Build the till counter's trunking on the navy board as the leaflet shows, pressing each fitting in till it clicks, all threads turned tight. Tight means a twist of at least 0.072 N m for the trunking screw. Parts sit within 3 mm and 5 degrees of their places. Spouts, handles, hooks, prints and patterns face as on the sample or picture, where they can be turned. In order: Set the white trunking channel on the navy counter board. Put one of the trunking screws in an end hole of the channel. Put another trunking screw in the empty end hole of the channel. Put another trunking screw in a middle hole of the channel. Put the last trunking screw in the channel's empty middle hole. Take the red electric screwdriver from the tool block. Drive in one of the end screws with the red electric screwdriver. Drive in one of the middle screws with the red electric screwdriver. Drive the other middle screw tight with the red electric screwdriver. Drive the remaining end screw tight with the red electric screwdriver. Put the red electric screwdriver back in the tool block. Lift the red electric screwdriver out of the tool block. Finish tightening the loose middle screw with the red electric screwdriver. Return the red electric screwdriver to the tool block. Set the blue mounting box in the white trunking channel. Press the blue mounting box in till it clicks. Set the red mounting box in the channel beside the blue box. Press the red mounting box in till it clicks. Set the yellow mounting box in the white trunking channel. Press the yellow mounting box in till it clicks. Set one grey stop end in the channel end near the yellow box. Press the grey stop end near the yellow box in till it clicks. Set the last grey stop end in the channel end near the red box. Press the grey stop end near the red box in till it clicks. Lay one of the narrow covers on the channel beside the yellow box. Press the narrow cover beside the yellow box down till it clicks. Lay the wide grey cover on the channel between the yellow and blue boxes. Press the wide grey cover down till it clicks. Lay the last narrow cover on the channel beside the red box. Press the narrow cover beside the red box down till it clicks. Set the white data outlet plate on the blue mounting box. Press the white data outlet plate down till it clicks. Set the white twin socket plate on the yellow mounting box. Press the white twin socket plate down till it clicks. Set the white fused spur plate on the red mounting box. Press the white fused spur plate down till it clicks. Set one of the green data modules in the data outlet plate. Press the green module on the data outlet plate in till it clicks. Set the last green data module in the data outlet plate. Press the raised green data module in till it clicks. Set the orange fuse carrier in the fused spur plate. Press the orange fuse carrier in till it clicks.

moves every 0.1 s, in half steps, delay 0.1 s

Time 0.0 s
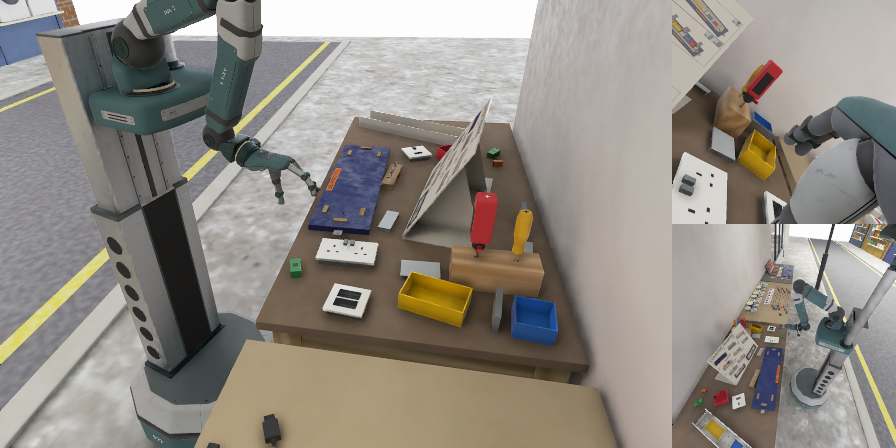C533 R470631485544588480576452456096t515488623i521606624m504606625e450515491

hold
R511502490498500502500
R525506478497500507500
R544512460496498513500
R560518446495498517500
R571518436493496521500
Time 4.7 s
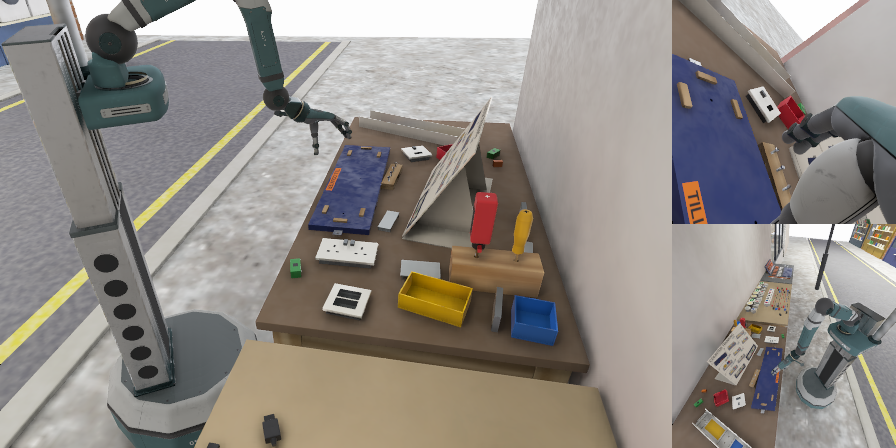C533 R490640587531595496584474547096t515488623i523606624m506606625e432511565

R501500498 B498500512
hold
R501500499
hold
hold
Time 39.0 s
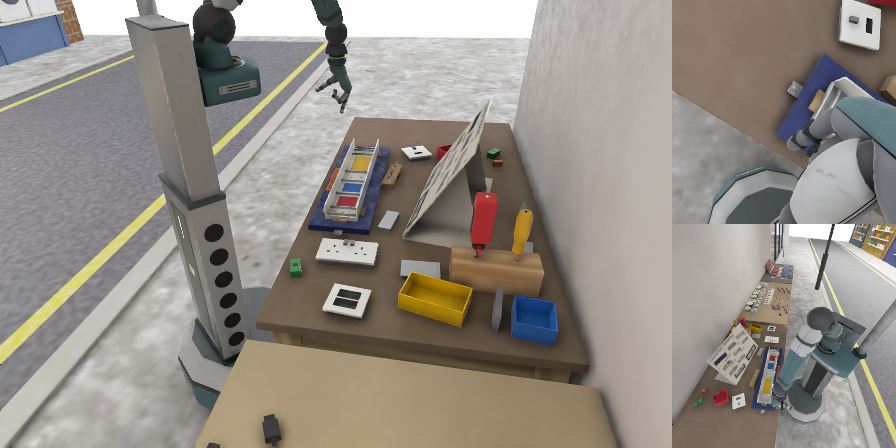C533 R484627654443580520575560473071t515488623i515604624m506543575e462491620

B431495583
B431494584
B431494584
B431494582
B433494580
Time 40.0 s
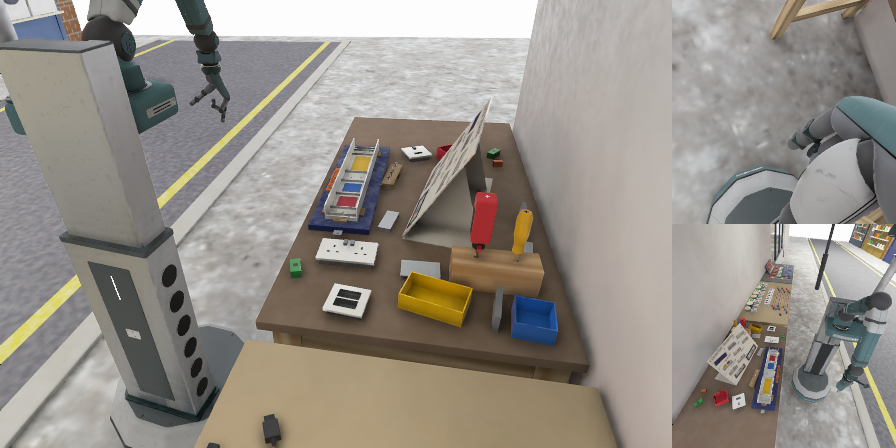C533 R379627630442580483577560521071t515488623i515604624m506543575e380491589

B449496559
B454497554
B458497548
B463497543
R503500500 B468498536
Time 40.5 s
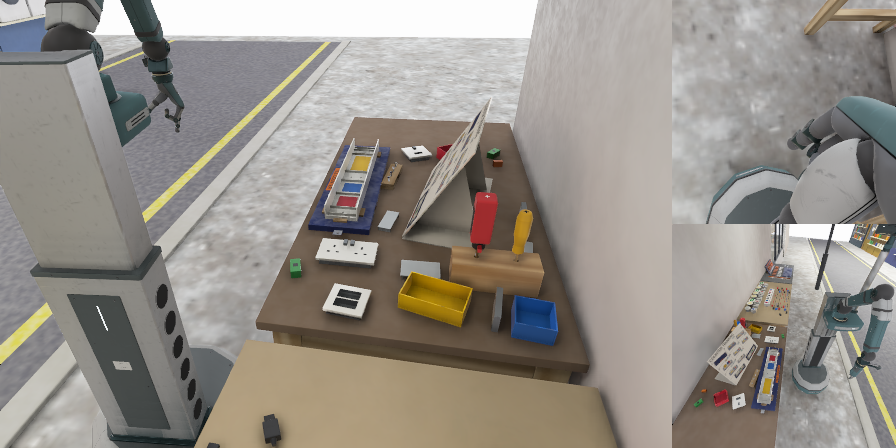C533 R348627607447580470570560538071t515488623i515604624m506543575e357491566

B474498527
R502502503500502500500 B479499520
R502502503 B484499514
B490499508
R501500502 B496499504
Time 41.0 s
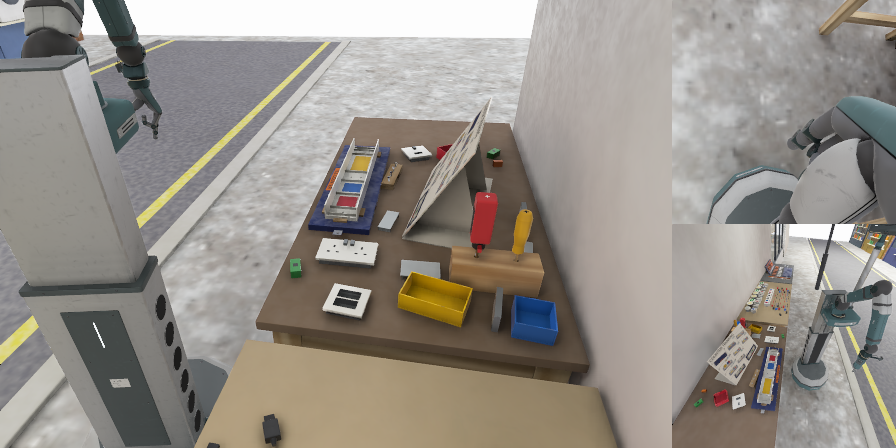C533 R336627593450580466566560544071t515488623i515604624m506543575e348491552

hold
hold
hold
hold
hold
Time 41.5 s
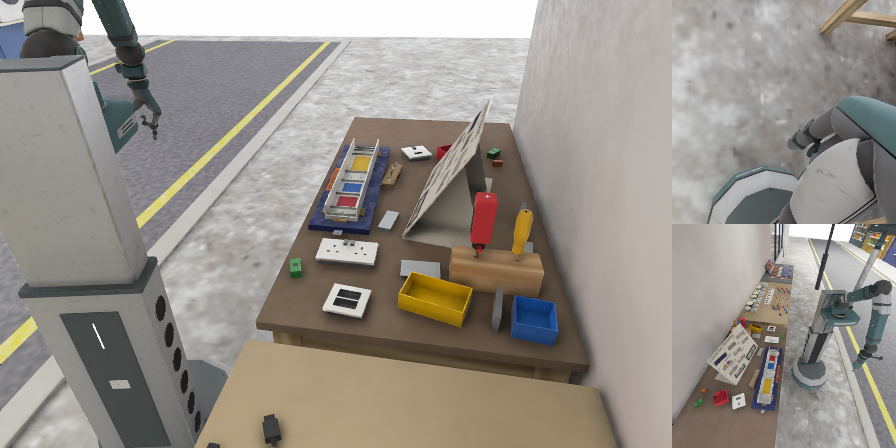C533 R336627593450580466566560544071t515488623i515604624m506543575e348491551

hold
hold
hold
B500500499
B501500495
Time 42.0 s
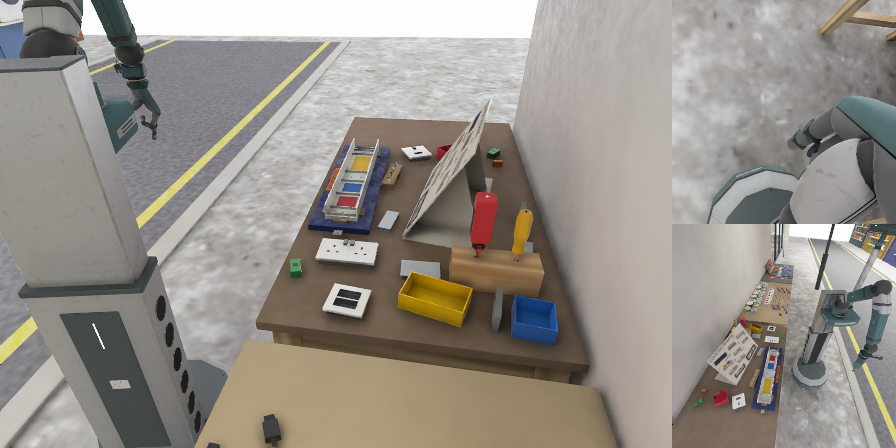C533 R336627593450580466566560544071t515488623i515604624m506543575e348491551

B502500489
B503500483
B505500479
B506500473
R501500502 B507500469
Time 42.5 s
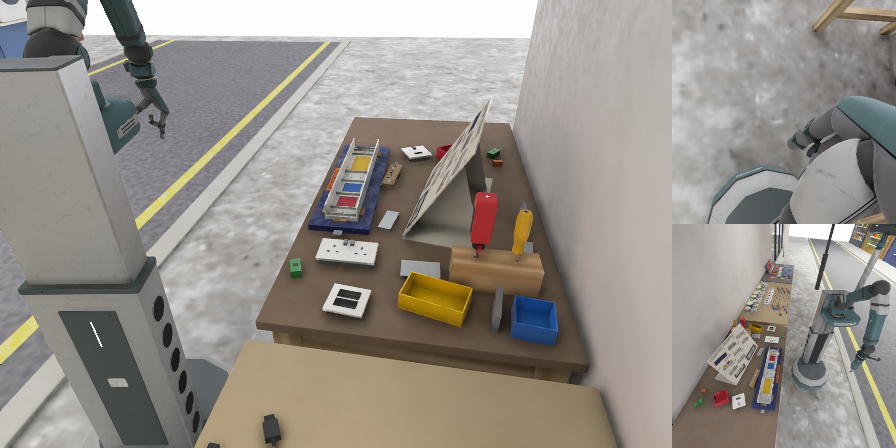C533 R343627596448580469569560540071t515488623i515604624m506543575e351491553

B507500463
R502500499 B509500457
B510500452
B511499448
R501500501 B511499443
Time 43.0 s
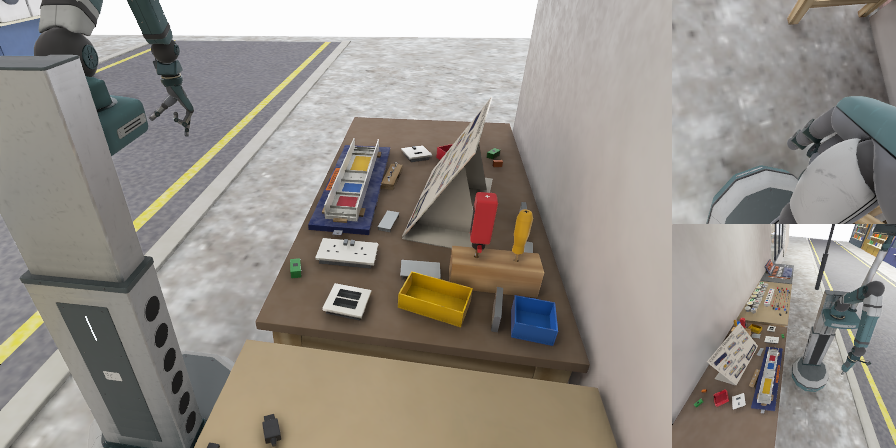C533 R363627600444580477574560529071t515488623i515604624m506543575e363491556

B512499439
B513499436
B514499431
B514499428
R501500498 B515499424
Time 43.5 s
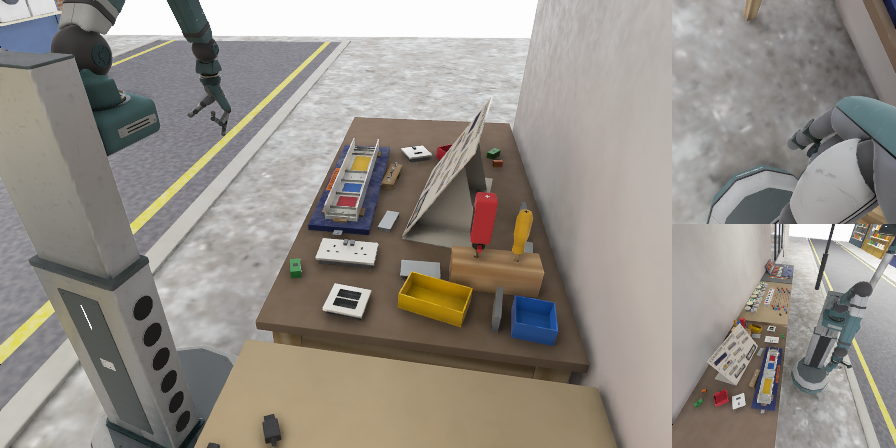C533 R397627601440580494579560508071t515488623i515604624m506543575e388491558

B516499423
B516498420
R502500501 B516498418
B516498417
B517498417
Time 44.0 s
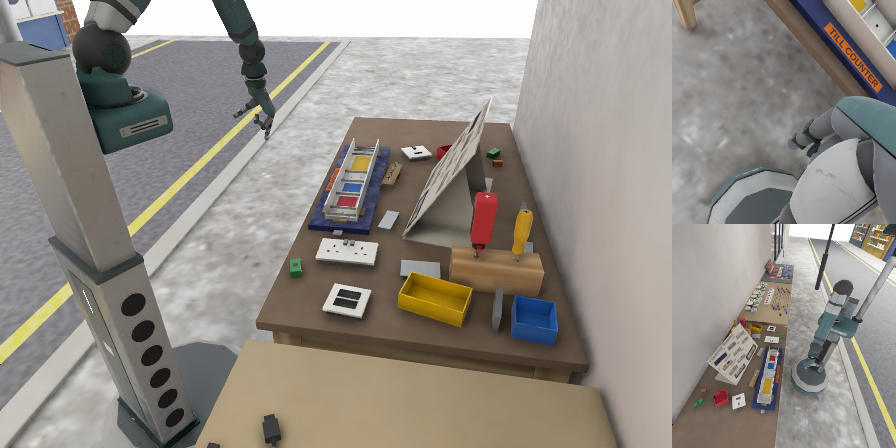C533 R431627592440580510578560486071t515488623i515604624m506543575e408491554

B517498415
B517498415
B517498414
B517498416
B516498417
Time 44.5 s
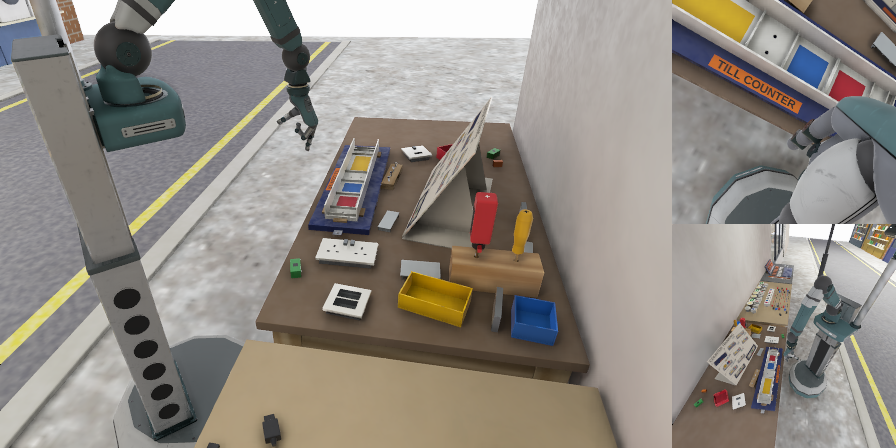C533 R466627570447580529570560461071t515488623i515604624m506543575e432491542

B516498417
B516498419
B516498422
B515498425
B514498427
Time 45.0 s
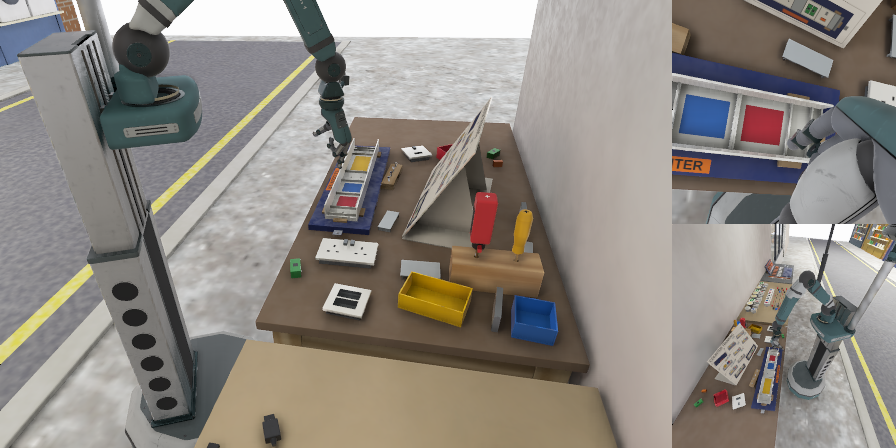C533 R491627540458580544555560442071t515488623i515604624m506543575e450491523

B513498430
B513498433
B512498438
B512498442
R498500501 B511498447
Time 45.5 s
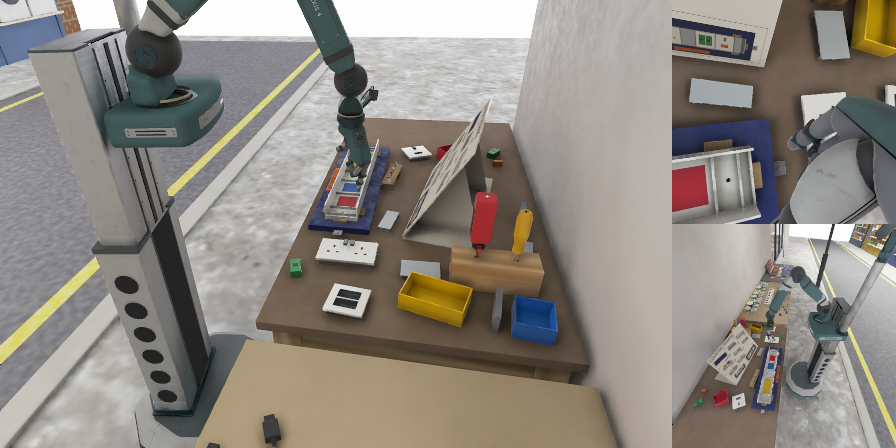C533 R503627510471580553538560430071t515488623i515604624m506543575e460491504

B510498450
B508498456
B507498460
B506498464
R501500501 B506498469
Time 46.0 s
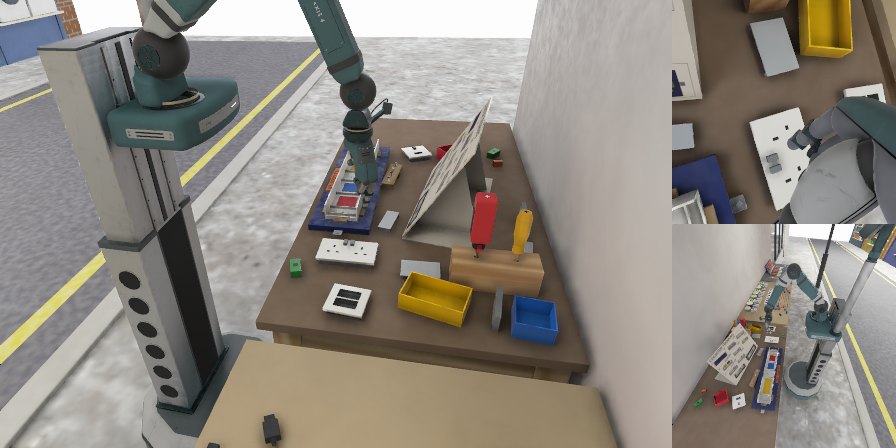C533 R508627487481580557524560424071t515488623i515604624m506543575e464491487

B505498474
B503498481
B502498486
R498498503 B501498491
hold
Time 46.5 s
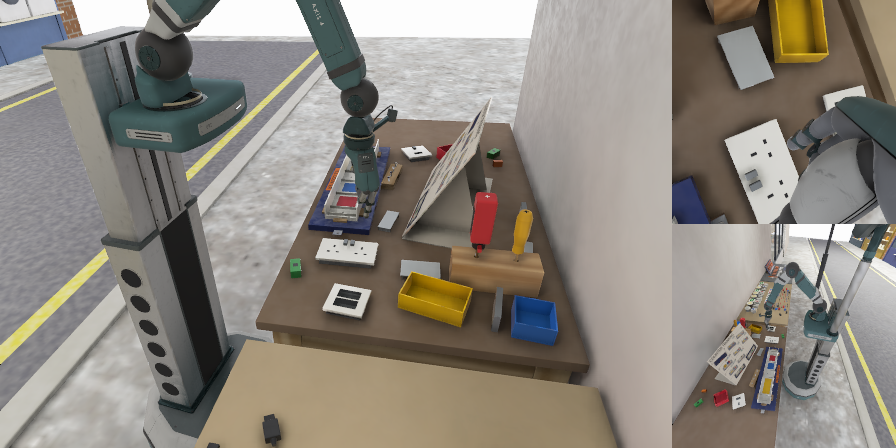C533 R508627479484580558520560423071t515488623i515604624m506543575e465491482

hold
hold
R506502509500492497500t500510501i500488501 B500500500
R514506521498484496500t500512501i500487501
R523510532498476493500t500513501i500488499
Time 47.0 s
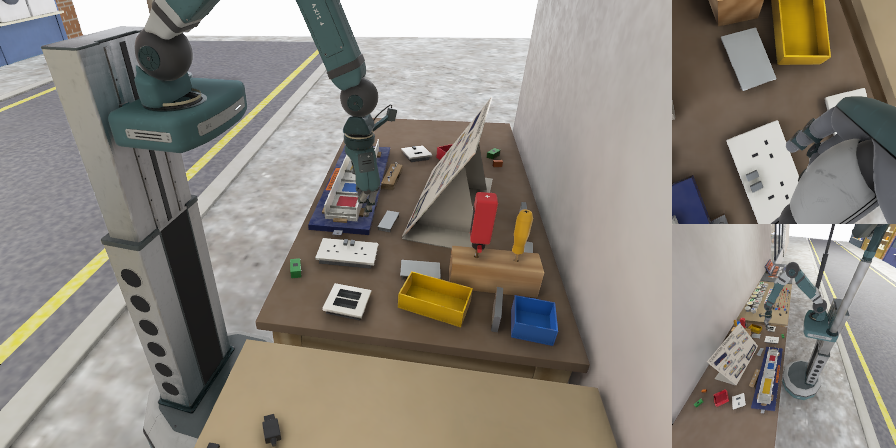C533 R509627481483580557524560423062t515493624i515597626m506543575e465491483

R527514540498468493500t500510497i500490489
R528514543497466490500t500511490i501488482
R529512544497466490500t501513483i501490485
R530512547497466490500i501490493
R530514547497466490500t500511491i501490498
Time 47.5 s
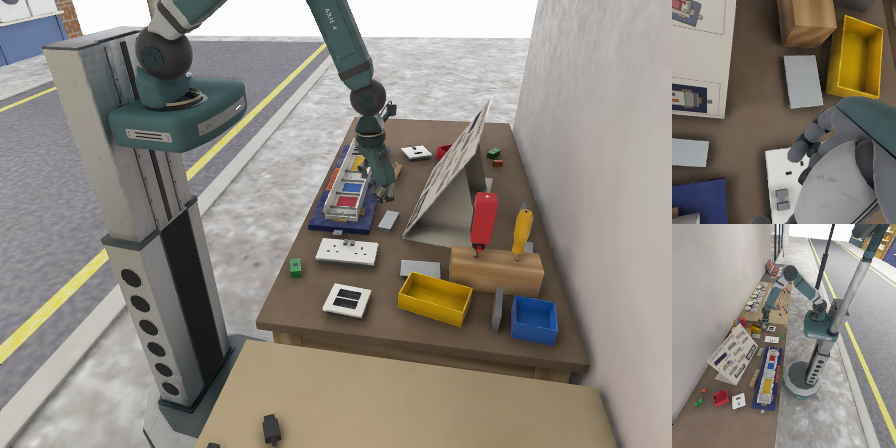C533 R516631491473583549549556433032t517514612i516577608m506543575e469494489

R531514548496466489500t500510497i501488500
R530514547496466489500t501510499i501495500
R530514547496466489500t501509500i501495500
R530514547496468489500
R530514550496468489500t500498500i500497499
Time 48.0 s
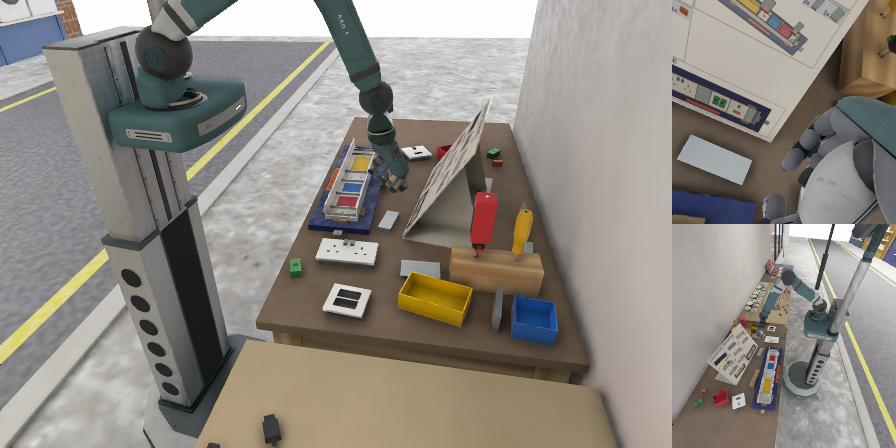C533 R524635503467587536573548451012t517528607i518565608m506543575e473499496

R530514550496466489500t500498498i501494498m500501498
R530514550496466489500t500501499i500499500m500501500
R530514550494468488500
R529514552495468486500t500501500i499500500m500500501
R529514552494466488500t500502500i499501500
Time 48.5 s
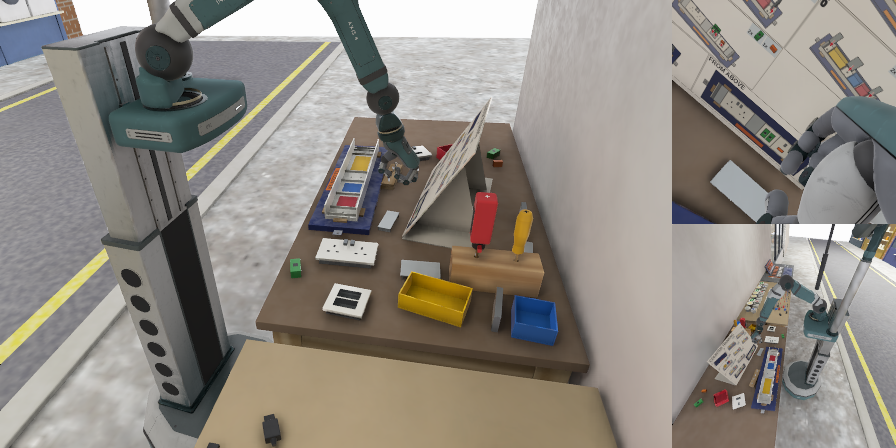C533 R532639516467592522589538475009t517529606i518563608m506544574e477504504

R527514555494466488500i500501500
R523514557494468488500
R516514559494468488500
R513514562494466488500
R508516563494466488500
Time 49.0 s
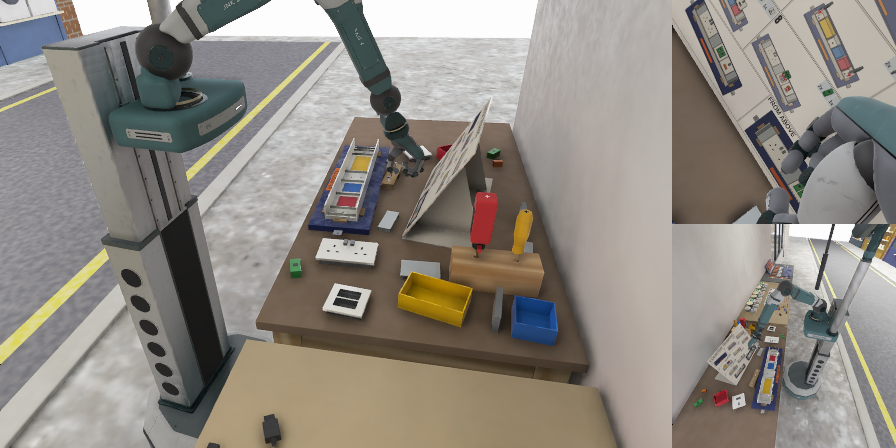C533 R539643532473596505596526506008t517531606i518563608m506544574e479511514

R507514565495468486500
R504514565495468486500
R503512567494468488500
R503514567494468488500
R501516568495468486500
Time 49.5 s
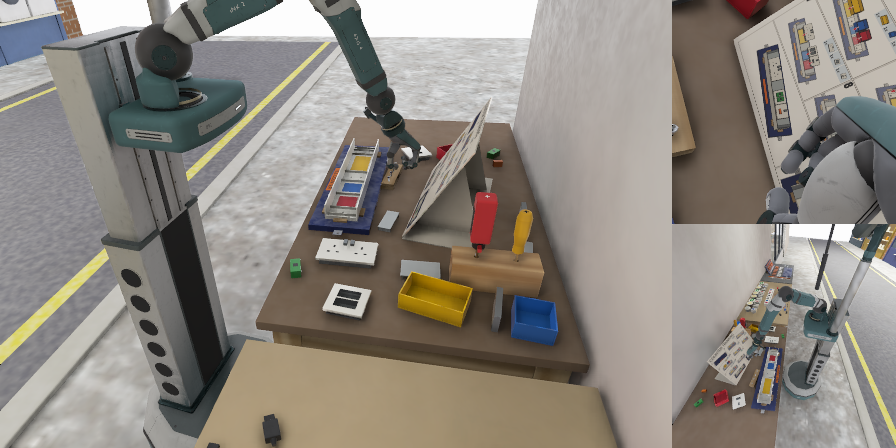C533 R541647547484598494593517531008t517531606i518563608m506544574e479515522

R501516568494468485500
R501516568494468485500
R503514570494468485500
R503514570494468485500
R500516570494468485500
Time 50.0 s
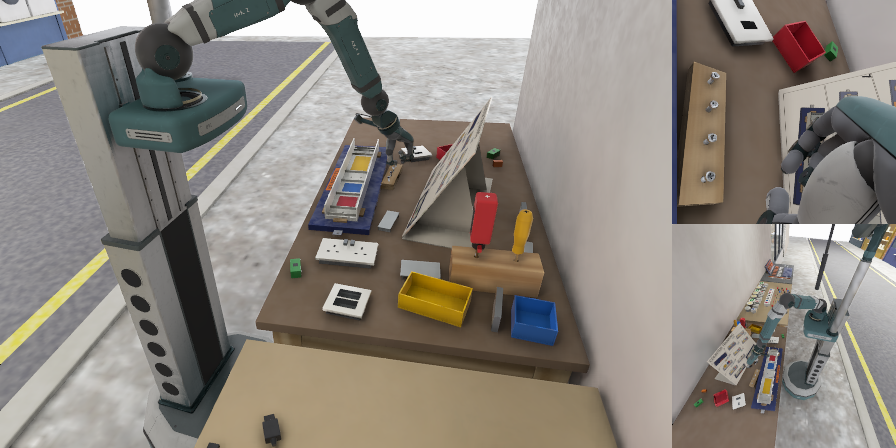C533 R542651565500599485582509557008t517531606i518563608m506544574e478521532

R500516570495468484500
R503516570493470482500
R503516570495470484500
R499516564494472485500
R499512554495476486500
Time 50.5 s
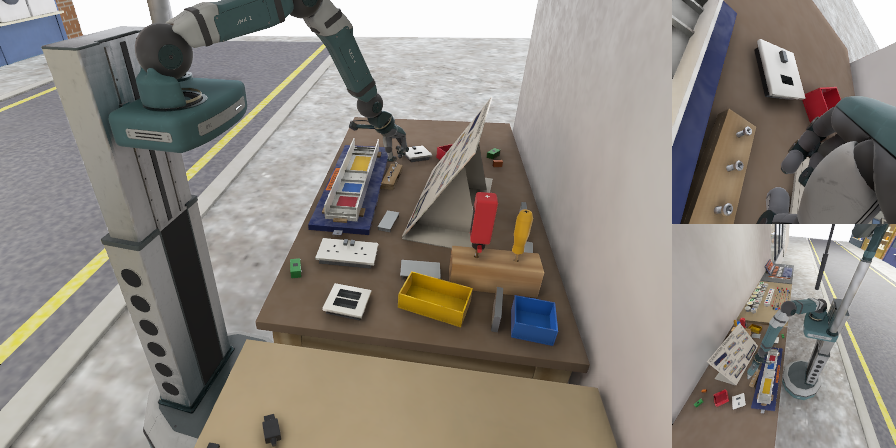C533 R544656583519596481563502578008t517531606i518563608m506544574e476529541

R501508543497482488500
R501508533499488492500
R500504517499494494500
R498502506
R499498502500500500500
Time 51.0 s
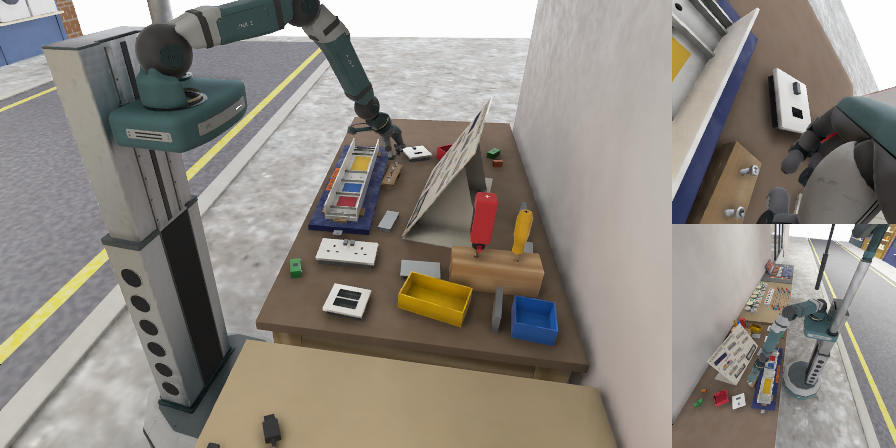C533 R545657591529594482552500585008t517531606i518563608m506544574e475535546

hold
hold
R500500500498502506500
R502500501495504514500
R502500501493508520500
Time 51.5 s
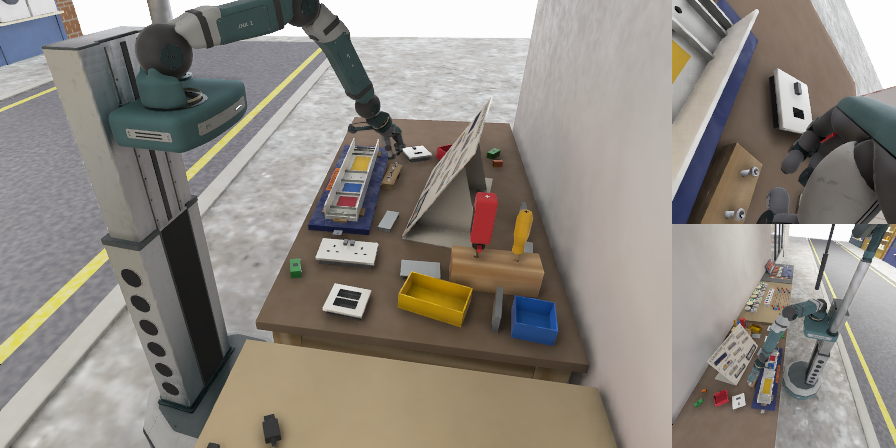C533 R544657591526595481553503585008t517531606i518563608m506544574e475535546

R503500502491510526500
R504498501490512527500
R504498501488512529500
R502498501489510524500
R502498501490508520500
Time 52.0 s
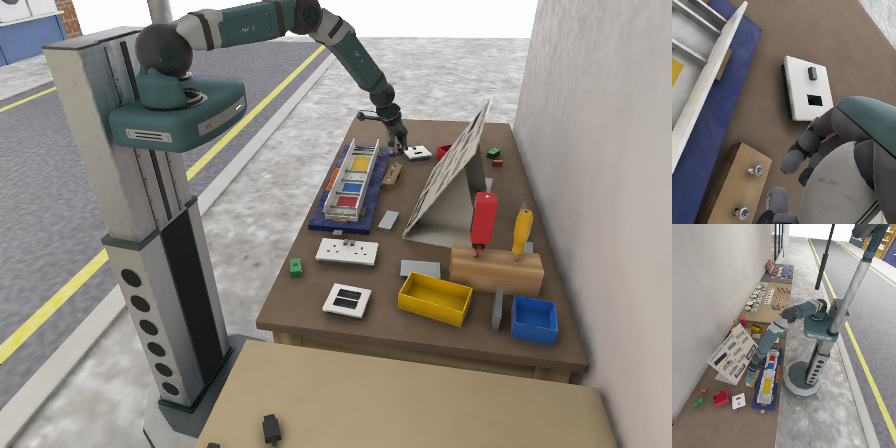C533 R544657592501596471558523578008t517531606i518563608m506544574e476539546

R502500501494506515500
R502502501494504511500
hold
hold
hold
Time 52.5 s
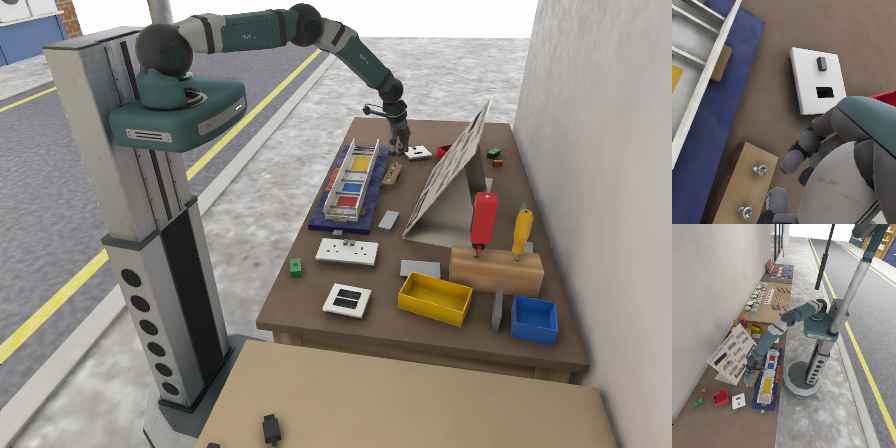C533 R544657592490594466558533574008t517531606i518563608m506544574e476546546

R498498499504498495500
R498498499507496488500
R497500498510492480500
R495500496511490476500
R495500496510488473500
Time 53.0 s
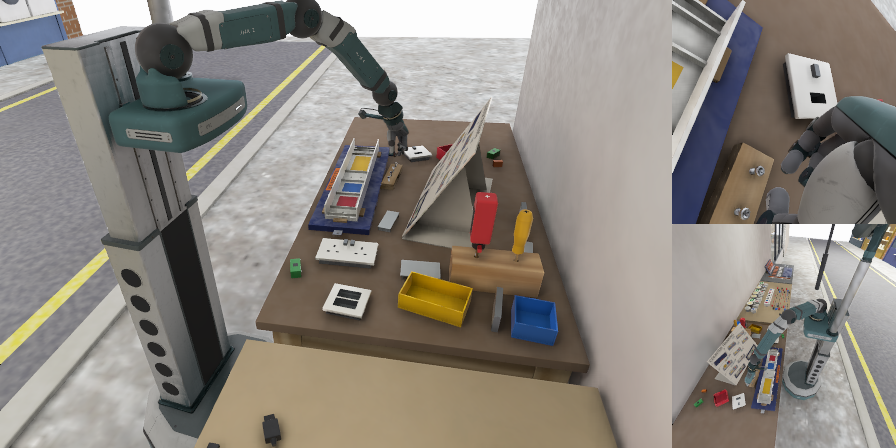C533 R544657592501596471558523578008t517531606i518563608m506544574e476541546

R497500498512488471500
R496500499509490474500
R494500498508492479500
R497500498506494485500
R498500499504496488500
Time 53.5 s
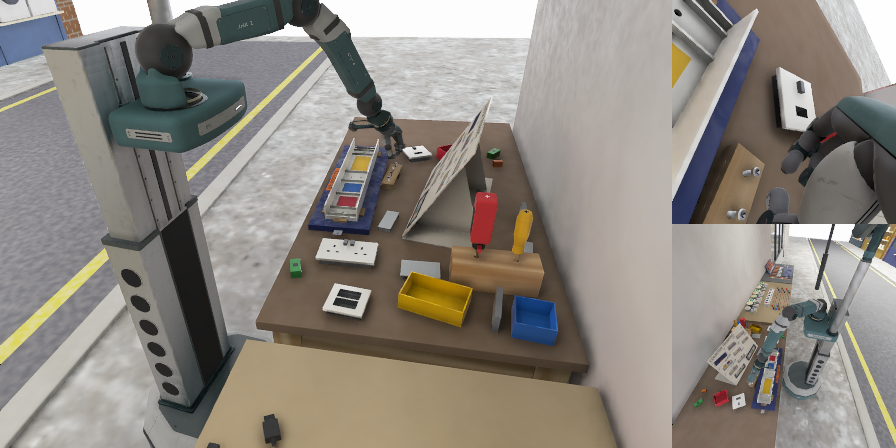C533 R544657591525595481554503584008t517531606i518563608m506544574e475535546

hold
hold
hold
R500502500498502506500
R502500501496504512500
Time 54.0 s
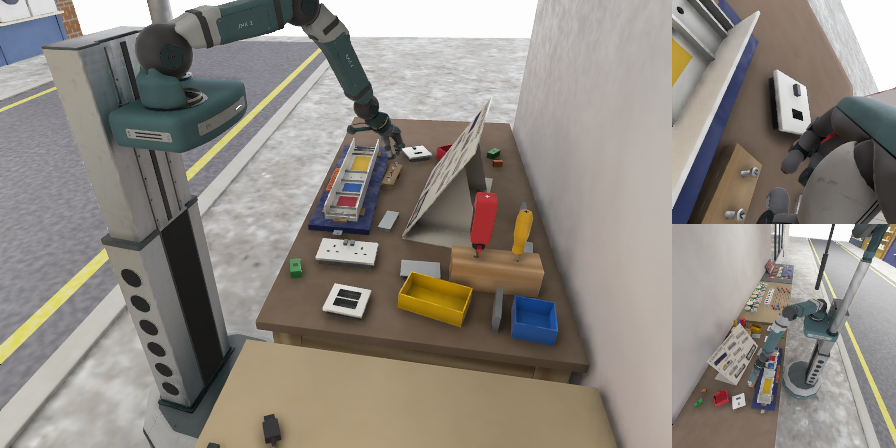C533 R544657591529594482552500585008t517531606i518563608m506544574e475534546

R504498501494508518500
R504498501492510524500
R503498502491510526500
R502498501491510526500
R502500501490510523500
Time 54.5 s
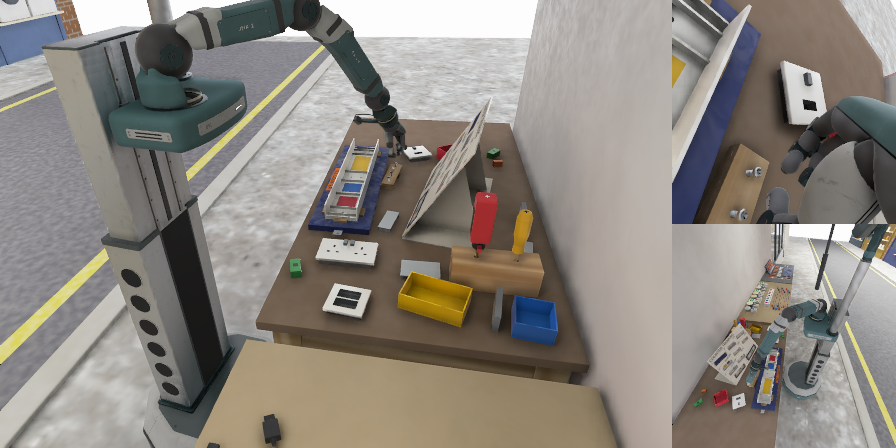C533 R544657592509596474557517580008t517531606i518563608m506544574e475537546

R503498500493508520500
R501500498495506514500
R502498501496504509500
R500500500
hold
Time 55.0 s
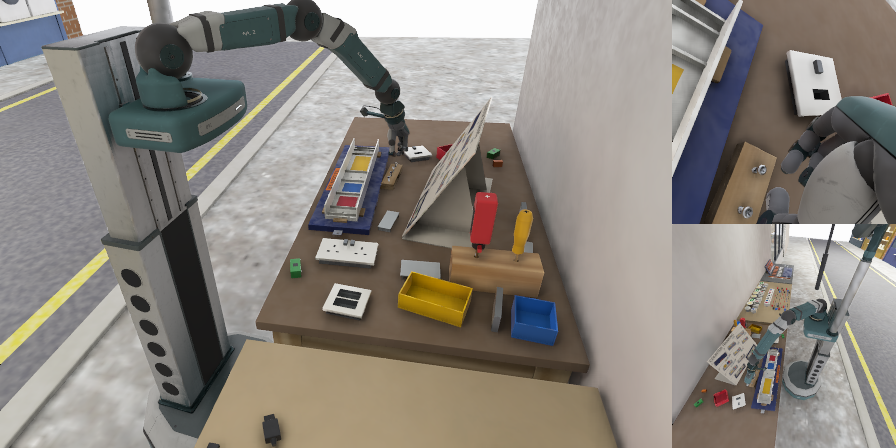C533 R544657592493595468559530575008t517531606i518563608m506544574e476543546

hold
hold
R500500500504498495500
R500500500506496489500
R498500499508492483500
R497500498510490477500
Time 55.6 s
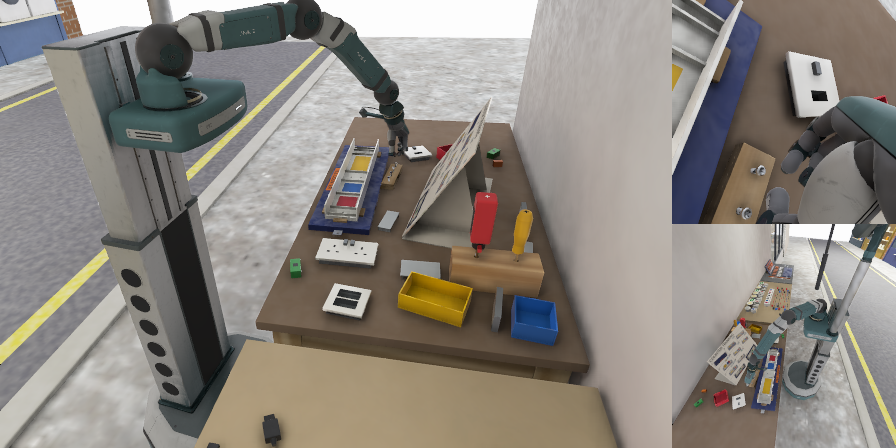C533 R544657592497595470559526577008t517531606i518563608m506544574e476542546

R497500498511490476500
R494500498509490474500
R496500499508490476500
R497500498507492480500
R498500499505494486500
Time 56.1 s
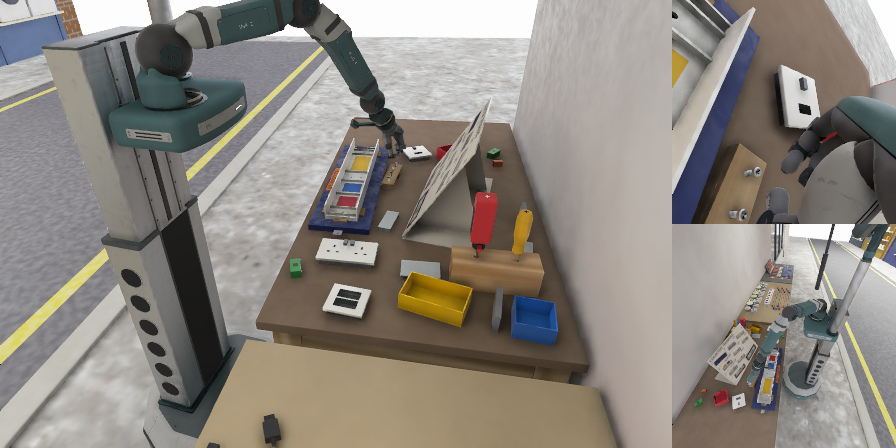C533 R544657592521596479555507583008t517531606i518563608m506544574e475535546

R498500499503496490500
hold
hold
hold
R500500500498502506500
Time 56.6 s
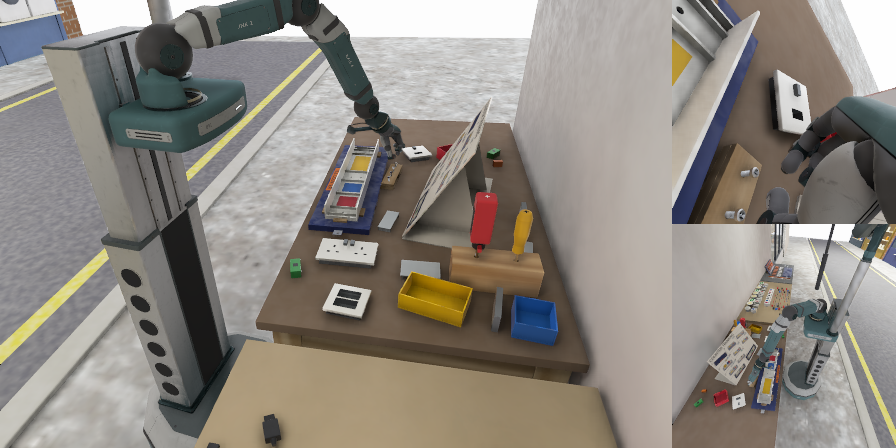C533 R544657592529594482552500585008t517531606i518563608m506544574e475535546

R502500501496506512500
R504500501494508518500
R504500501492510524500
R503498502491512526500
R502498501491512526500
